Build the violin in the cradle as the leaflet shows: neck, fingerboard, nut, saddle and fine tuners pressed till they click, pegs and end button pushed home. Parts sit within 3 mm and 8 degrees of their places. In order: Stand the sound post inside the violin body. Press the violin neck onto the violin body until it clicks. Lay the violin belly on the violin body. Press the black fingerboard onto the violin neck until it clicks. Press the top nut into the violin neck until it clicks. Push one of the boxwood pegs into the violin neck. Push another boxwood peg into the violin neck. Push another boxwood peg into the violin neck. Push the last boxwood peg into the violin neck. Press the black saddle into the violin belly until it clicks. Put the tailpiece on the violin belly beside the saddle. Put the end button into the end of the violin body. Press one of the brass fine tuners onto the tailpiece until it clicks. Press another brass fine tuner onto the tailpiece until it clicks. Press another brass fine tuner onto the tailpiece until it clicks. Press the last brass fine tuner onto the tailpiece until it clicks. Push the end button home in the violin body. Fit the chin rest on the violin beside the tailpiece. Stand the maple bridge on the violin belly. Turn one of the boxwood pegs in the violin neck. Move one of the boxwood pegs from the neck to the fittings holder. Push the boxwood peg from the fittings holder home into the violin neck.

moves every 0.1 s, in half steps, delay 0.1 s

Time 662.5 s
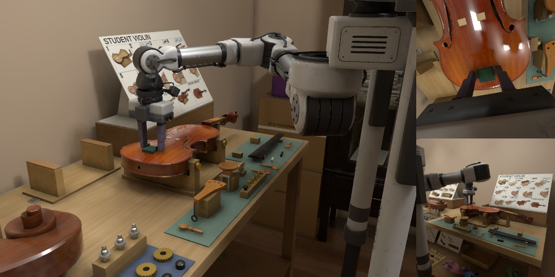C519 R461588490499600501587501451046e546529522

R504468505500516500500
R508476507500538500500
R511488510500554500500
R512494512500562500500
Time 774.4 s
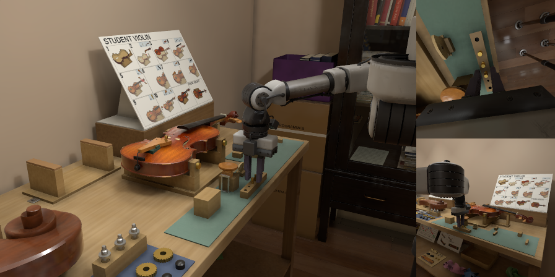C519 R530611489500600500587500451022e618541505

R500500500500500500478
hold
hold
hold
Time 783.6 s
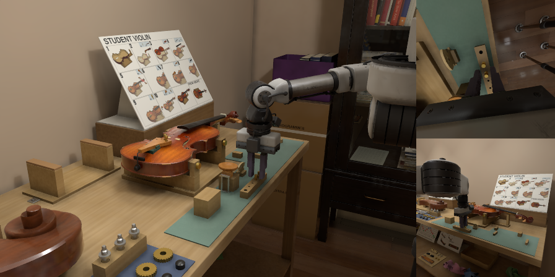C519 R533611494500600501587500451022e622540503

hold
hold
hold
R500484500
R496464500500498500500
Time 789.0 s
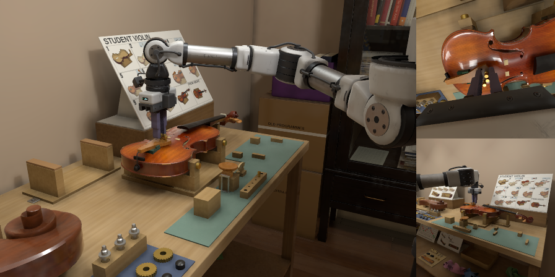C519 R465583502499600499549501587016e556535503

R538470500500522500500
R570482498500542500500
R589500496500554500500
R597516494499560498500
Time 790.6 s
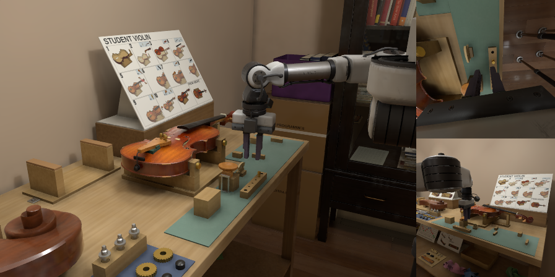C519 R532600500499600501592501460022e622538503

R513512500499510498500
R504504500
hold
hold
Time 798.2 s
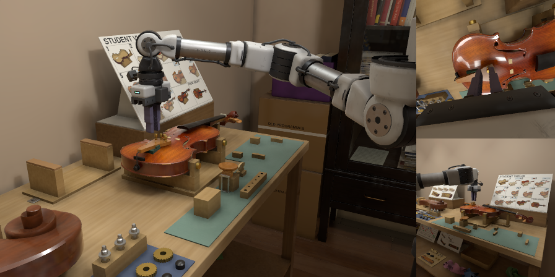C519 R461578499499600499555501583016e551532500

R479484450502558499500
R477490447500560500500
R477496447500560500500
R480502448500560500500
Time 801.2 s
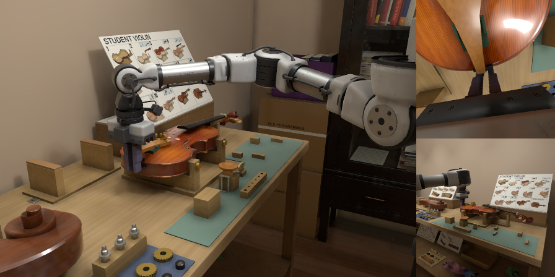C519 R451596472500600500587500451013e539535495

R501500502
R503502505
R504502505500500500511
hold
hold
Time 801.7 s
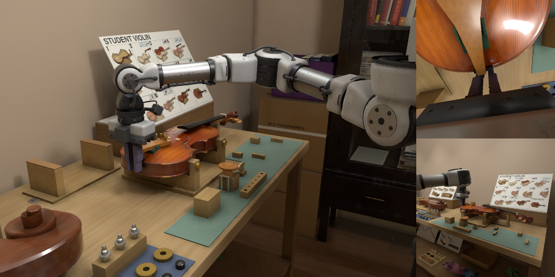C519 R452596473500600500587500451013e540535495

hold
hold
hold
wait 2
R496484495
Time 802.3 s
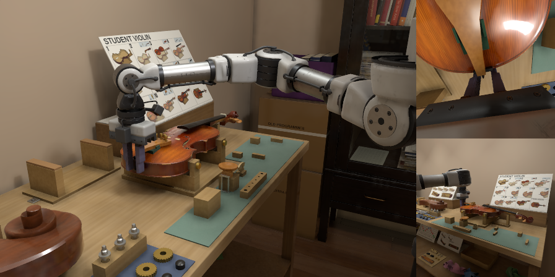C519 R452597473500600500587500451024e540536495

R495466489501496502540
R503442488501478502540
R521426492500460500540
R549430506500450500540
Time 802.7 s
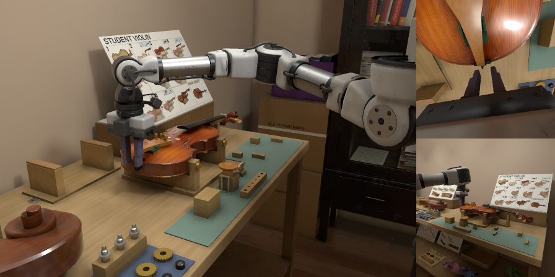C519 R452590471499600500590501457028e540532494

R575446518500444500500
R591468528500440500500e588496540
R598486533498440501500e597508541
R599502535498440501500e599518537
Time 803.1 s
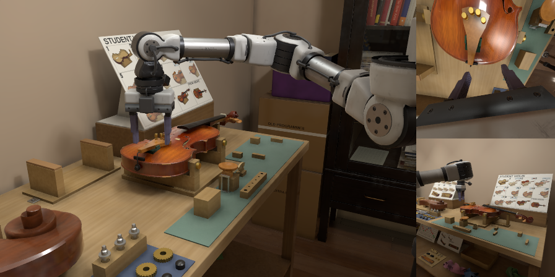C519 R466578475498600501600502497068e553527501

R599512535500440500500
R599522535500440500500
R597528536500440500500
R594536535497440499500
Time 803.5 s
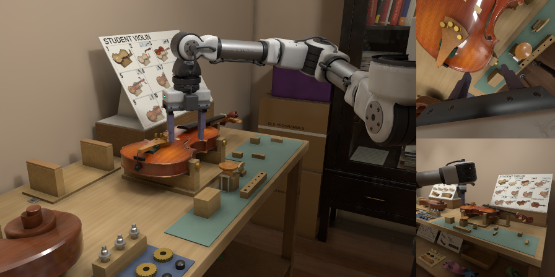C519 R487580482497600500591503541068e575532508

R589542533497440499500
R577548528500444500500
R564550523500450500500
R545542516500464500500
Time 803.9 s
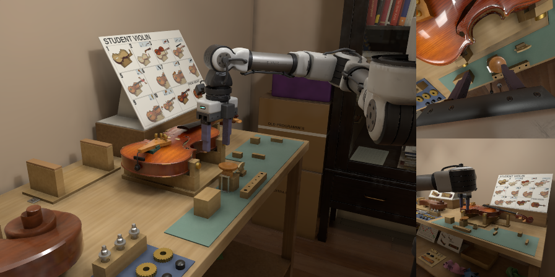C519 R506588490497600498565503576068e596540509

R525530510500478500500
R511516504499490498500
hold
R500500500500500500500
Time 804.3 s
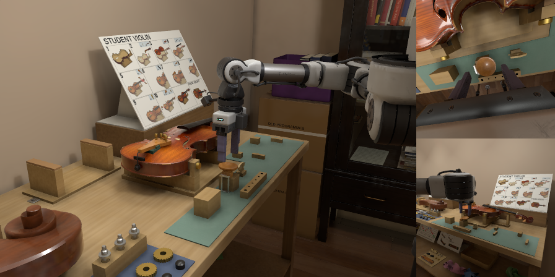C519 R513595492498600497549504587068e603545509

hold
R500502500
R500516500
R499532498
R499536498
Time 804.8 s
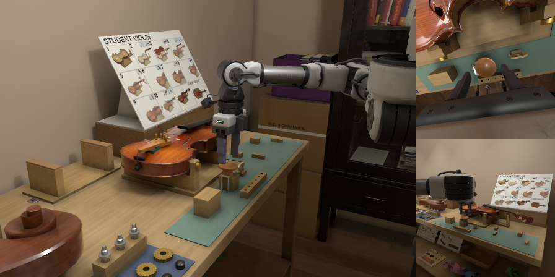C519 R513598492498600497549503587068e603546509

R500530500
R502518499
hold
R500500500
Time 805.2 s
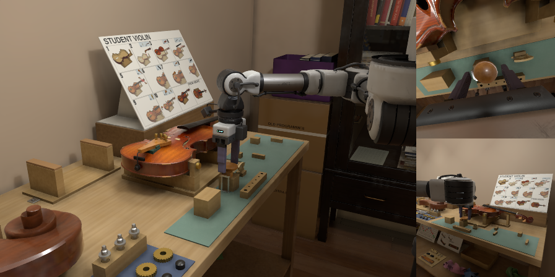C519 R513603492498600497549503587068e603549509

R500500500500500500460
R500500500500500500460
R500500500500500500460
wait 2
R500500500500500500460
R500500500500500500490
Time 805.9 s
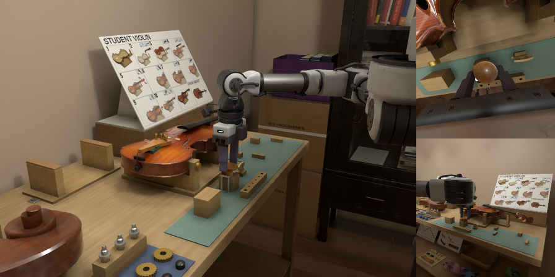C519 R513603492498600497549503587050e603549509

R500500500500500500490
R500500500500500500490
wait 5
R491500486
R483496473
R485480472
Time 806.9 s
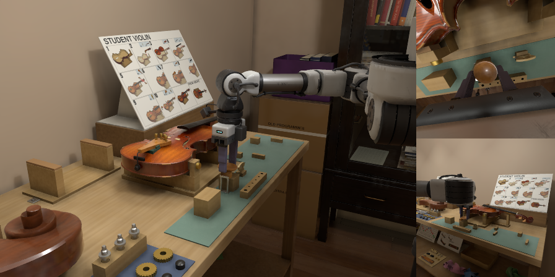C519 R512603490498600497549503587049e602549509

R489460481500502500500
R491436491500504500500
R488418497500506500500
R478408500500508500500
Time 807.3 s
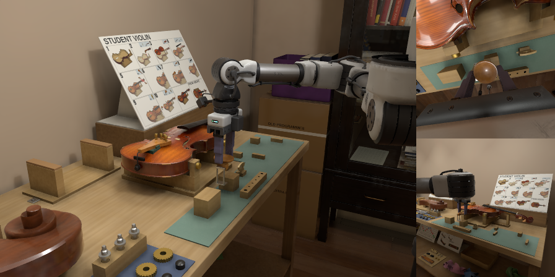C519 R509592487498600497551503586049e598544509

R468406498501508497500
R451410494501508497500
R438418494502508499500e433434490
R424432494500510500500e428430483
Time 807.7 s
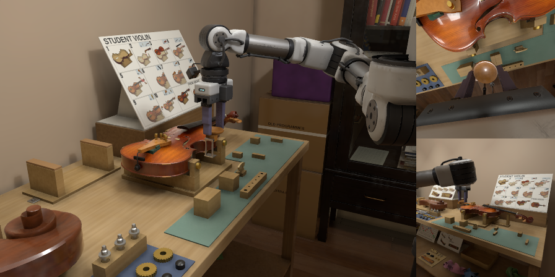C519 R500572486499600498556503583049e589532509

R414446492500510500500e417444479
R405462492503510501500
R399476492503510501500
R395492494503508501500
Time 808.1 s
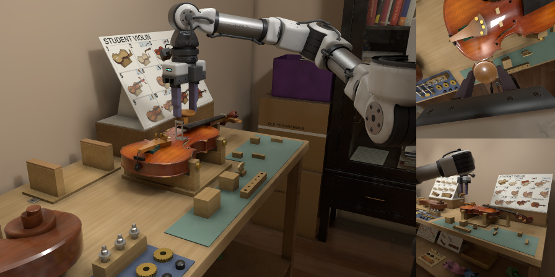C519 R481562484499600499562502578049e571521504

R396508496503508501500
R401526496502510499500
R404542499500510500500
R415560503501508502500
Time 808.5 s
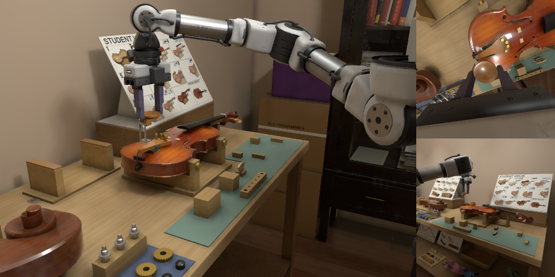C519 R459564482500600499567501574049e550521497

R428574507503508501500
R447582510503508501500
R466580512503508501500
R484564512
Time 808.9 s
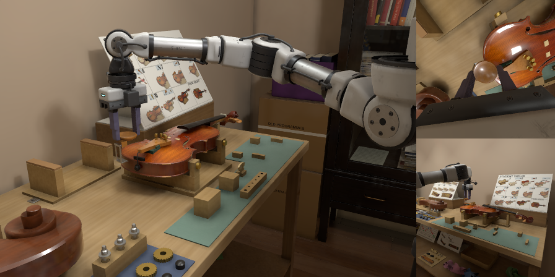C519 R445579483500600500572500569049e536528491

R494542507500504500500
R500520504
hold
hold
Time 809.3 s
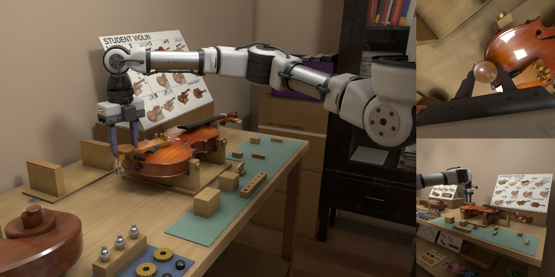C519 R444587485500600500574500568049e534533491

hold
R507500506
R514500511
R515500513
R515500513500498500500
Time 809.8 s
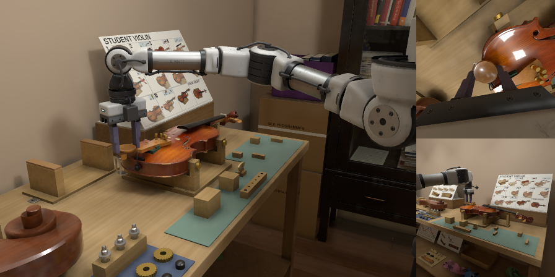C519 R445587486500600500574500568049e536533492

R515500513
R512500512
hold
hold
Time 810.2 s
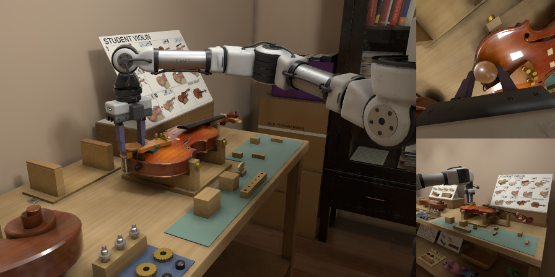C519 R448587488500600500573500568049e539533494

R500500500
hold
R500500500500500500510
R500500500500500500509
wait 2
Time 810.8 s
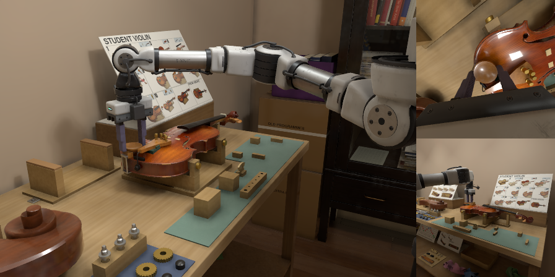C519 R448587489500600500573500568050e539533494

hold
hold
R500498500
R503482501500502500500
R505462502500504500466
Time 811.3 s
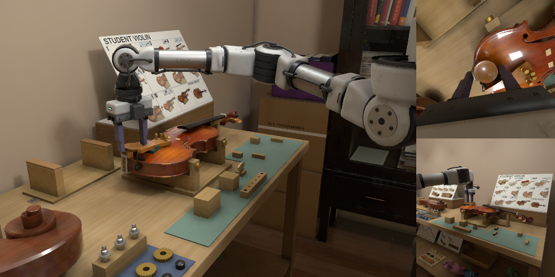C519 R449586489500600500573500568058e539533494

R518440505500516500500
R536430512500528500500
R567440519500536500500
R591462528500540500500
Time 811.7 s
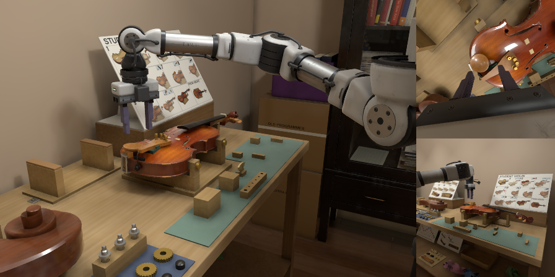C519 R454574490499600500582500557047e543527495

R603486531500542500500
R605504530499542498500
R605516530499542498500
R603524531499542498500
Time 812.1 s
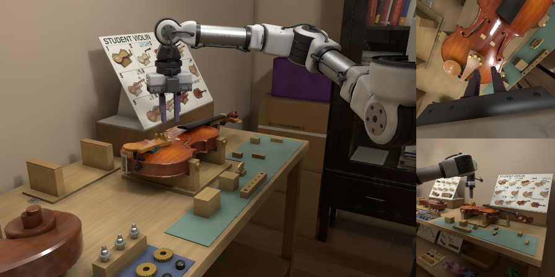C519 R476571497499600501596500528024e563522503

R600532530497542499500
R598540529498540501500
R595546528500540500500
R594552526499542498500
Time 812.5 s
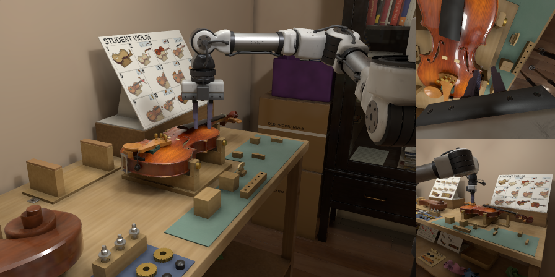C519 R498579504499600501600501498024e586524507

R589558524499542498500
R583564525500540500500
R572568521500538500500
R559568517500536500500
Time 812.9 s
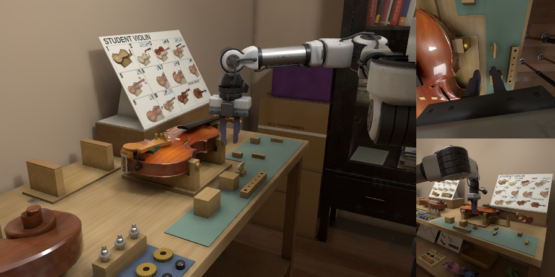C519 R516592510499600501594501467024e605528506

R538554511500526500500
R520536506499516498500
R508516503
R503506501500502500500
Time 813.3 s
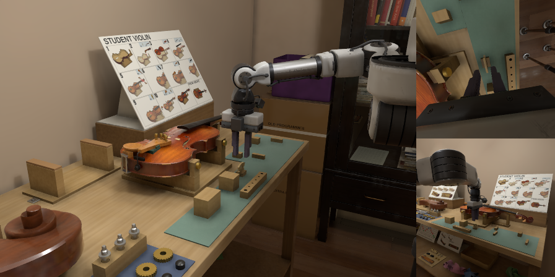C519 R524602512500600500587500451024e613532505

hold
hold
R498518501
R498534501
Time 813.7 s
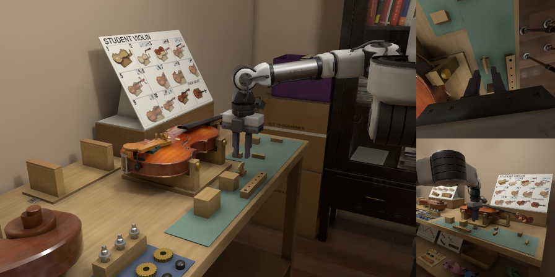C519 R524603512500600501587501451024e613533505

R500538500
R502532499
R500518500
hold
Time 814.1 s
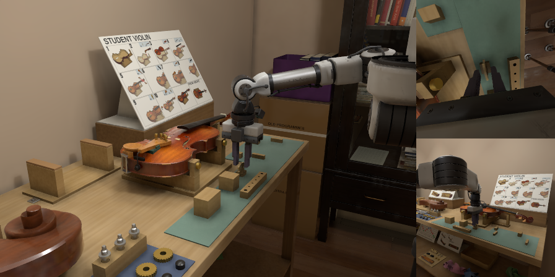C519 R524610512500600501587500451024e613536506

hold
R500500500500500500476
hold
hold
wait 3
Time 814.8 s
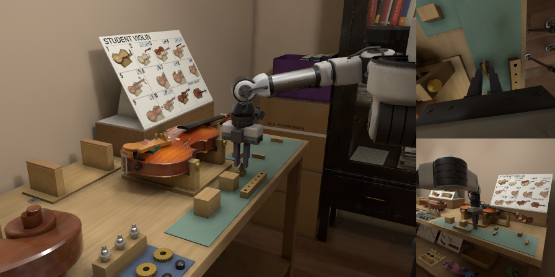C519 R524611512500600501587500451009e613537506

hold
hold
R500482500
R497462499500494500500
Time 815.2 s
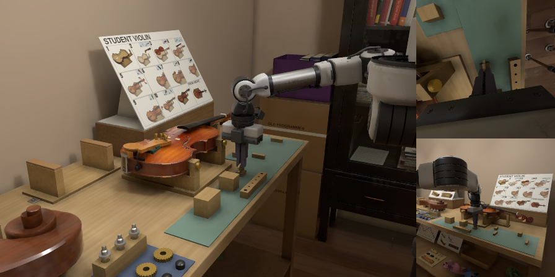C519 R524610512500600501587500451003e613537506

R493442499500478500500
R487428502500462500500
R474422501500450500500
R461422501500442500500
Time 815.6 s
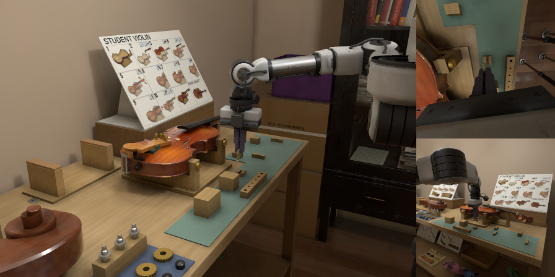C519 R522597512500600501595501470003e612531505

R447428501499440498500
R436434501499440498500
R428442501500440500500
R423450501500440500500
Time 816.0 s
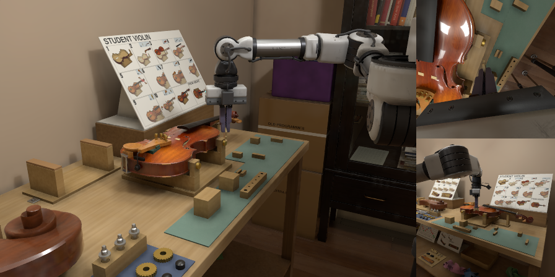C519 R509581512500600500599500515003e602526506

R418460499500440500500
R414470501501440502500
R411482500501440502500
R411494500501442502500
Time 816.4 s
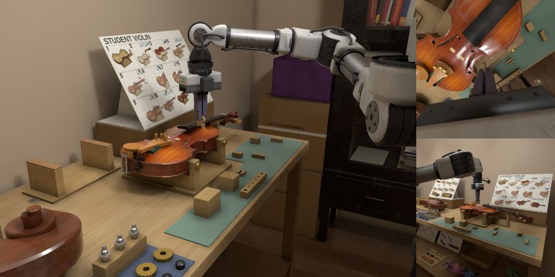C519 R491573512500600500583500556003e584525507

R419512501503446501500
R432528501503450501500
R456532501500464500500
R478524500500478500500
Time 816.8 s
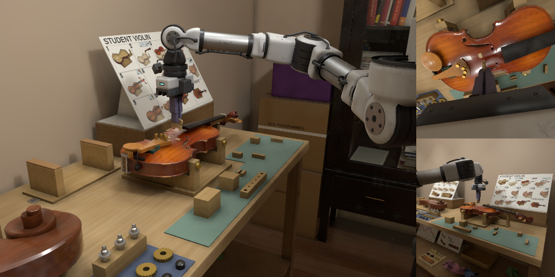C519 R475576512500600500555500584003e566528505

R493514499501490502500
hold
hold
hold
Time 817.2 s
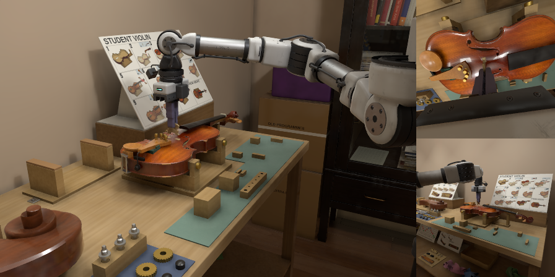C519 R474579511499600500549500587003e564530505

R498508501
R498518501
R498518501
R500510500
hold
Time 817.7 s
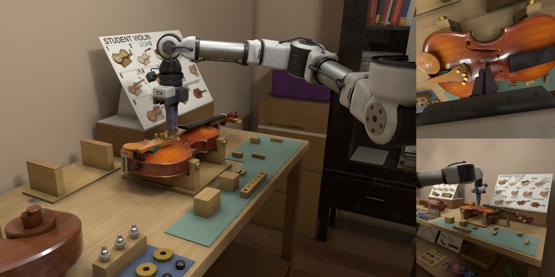C519 R473582512500600500549500587003e563531505

hold
hold
R500502500500498500521
hold
R500502500500500500500
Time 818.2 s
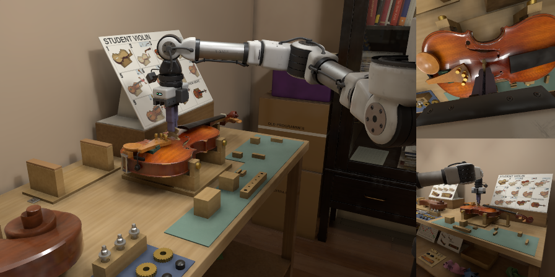C519 R473582512500600500549500587003e563532505

hold
hold
hold
R500496500
R500484500
